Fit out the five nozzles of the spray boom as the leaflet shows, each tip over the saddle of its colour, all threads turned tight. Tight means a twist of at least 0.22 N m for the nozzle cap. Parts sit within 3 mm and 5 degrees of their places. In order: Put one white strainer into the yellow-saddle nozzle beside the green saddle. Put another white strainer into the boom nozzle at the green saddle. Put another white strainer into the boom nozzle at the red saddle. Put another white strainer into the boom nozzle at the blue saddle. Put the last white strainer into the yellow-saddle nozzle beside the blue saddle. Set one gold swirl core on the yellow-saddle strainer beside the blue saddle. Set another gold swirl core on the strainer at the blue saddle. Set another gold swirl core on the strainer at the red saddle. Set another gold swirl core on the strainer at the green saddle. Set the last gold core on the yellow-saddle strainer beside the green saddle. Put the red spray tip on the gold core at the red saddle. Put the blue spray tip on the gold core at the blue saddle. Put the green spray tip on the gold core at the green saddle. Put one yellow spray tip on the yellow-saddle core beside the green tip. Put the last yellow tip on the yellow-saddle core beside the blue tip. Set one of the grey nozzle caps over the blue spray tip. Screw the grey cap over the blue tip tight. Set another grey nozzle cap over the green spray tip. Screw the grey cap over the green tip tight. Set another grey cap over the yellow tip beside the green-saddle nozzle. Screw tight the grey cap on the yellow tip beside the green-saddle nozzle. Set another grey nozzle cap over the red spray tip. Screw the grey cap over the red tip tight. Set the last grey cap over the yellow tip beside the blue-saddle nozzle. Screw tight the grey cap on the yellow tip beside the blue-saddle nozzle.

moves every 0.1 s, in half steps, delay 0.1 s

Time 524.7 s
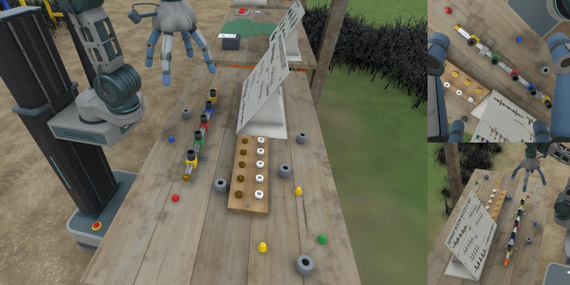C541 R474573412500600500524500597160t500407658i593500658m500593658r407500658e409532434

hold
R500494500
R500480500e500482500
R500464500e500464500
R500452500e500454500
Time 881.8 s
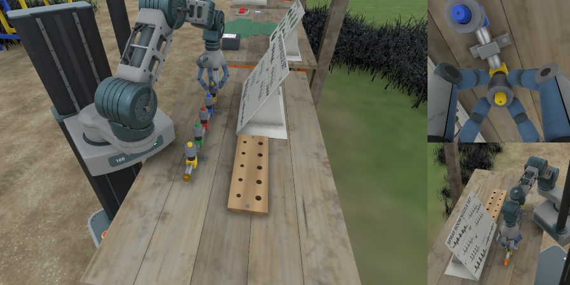C541 R496628487500600500456500590039t500471657i529500657m500529658r471500658e465540425

R500500500500388500500
R500500500500388500500e499502499
R500500500500388500500
R499500499500386500500
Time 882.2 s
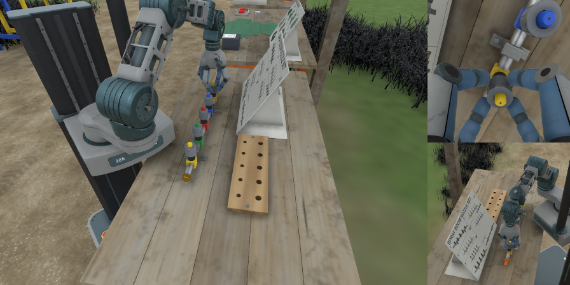C541 R496628487500600500405500531039t500471657i529500657m500529658r471500658e465540426

R499500501501386499500
R500500500501388499500
R500498500500388500500
R500498500500394500500
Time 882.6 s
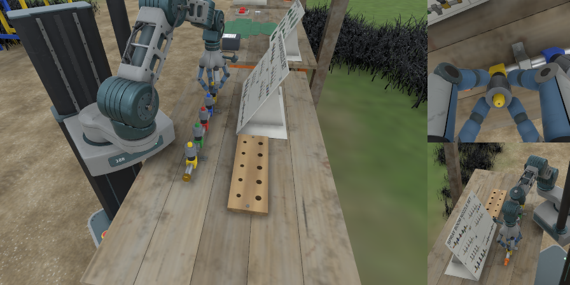C541 R496628487500600500412500453039t500471657i529500657m500529658r471500658e466539426

R500500500500432500500
R499500499500474500500
hold
R500500500
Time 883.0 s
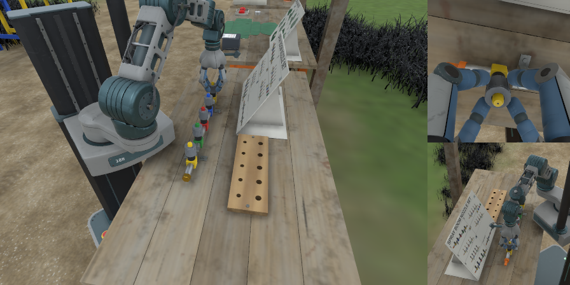C541 R495628487500600500430500428039t500471657i529500657m500529658r471500658e466539426

hold
Rt500504500i495500500m500494500r505500500
hold
Rt500504500r505500500
Rt500504500i495500500m500499499r500500499
Rt500499500i495500500m500500499r500500499
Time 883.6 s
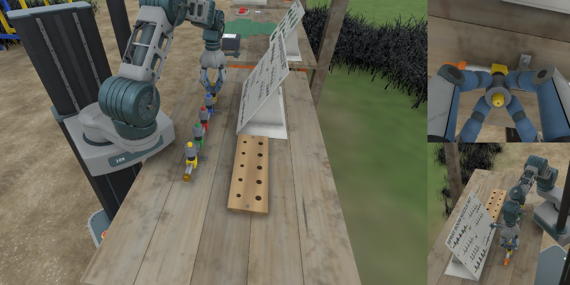C541 R495628487500600500430500428032t500474657i525500657m500525658r474500658e466539426

Ri498500500
Rt500505498i494500497m500490497r511500497
Rt500510496i487500493m500484493r517500493
R500500500500522500500t500509497i488500494m500485494r516500494e497510497
R500500500500564500500t500509496i486500493m500484493r517500493
R500500500501598499500i485500492m500483492r518500492
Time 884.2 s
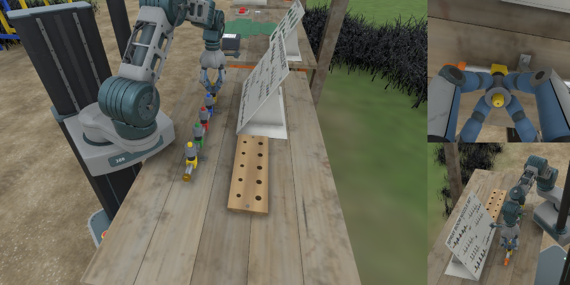C541 R495628487500600500423500437028t500476657i522500657m500524657r475500657e465540425

R500500500500610500500t500510495i483500491m500481491r520500491
R501498501500612500500t500512495i481500491m500479490r521500490
R501500501499610499500i481500490m500478489r522500489
R501498501499610499500
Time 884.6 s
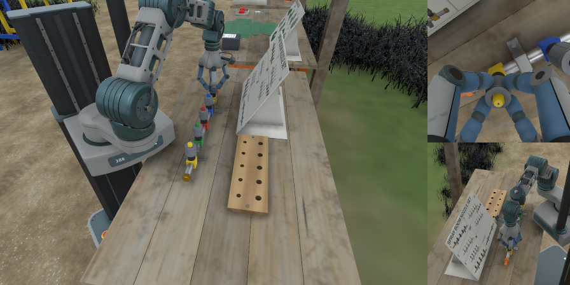C541 R495628487500600500400500509028t500477656i522500657m500523657r475500657e465540426

R501498501500612500500
R503500500500612500500e500510500
R503498500500610500500
R503498500500610500500
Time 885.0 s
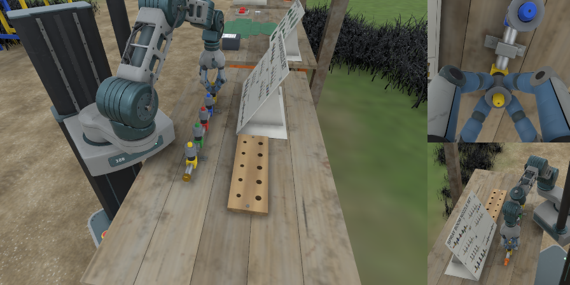C541 R495628487500600500436500577027t500477656i522500657m500523657r475500657e465541425

R504500499500612500500
R504500499500612500500
R504498499500612500500
R504498499499610499500
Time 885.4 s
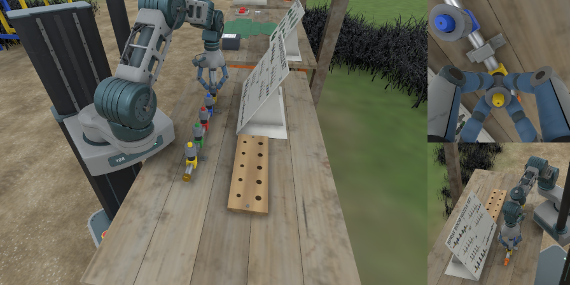C541 R495629487500600500499500600027t500477656i522500657m500523657r476500657e465541425

R504500499499612499500e499508501
R504500499500612500500
R504498496500612500500
R504500496500610500500
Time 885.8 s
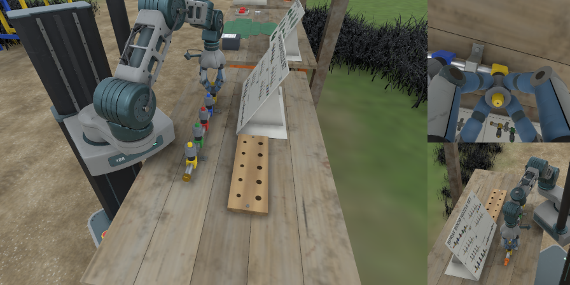C541 R495629487500600500571500571027t500477657i522500657m500523657r476500657e465542426

R504500496500610500500
R504498496500612500500
R502500496500612500500e497506494
R502500496500612500500
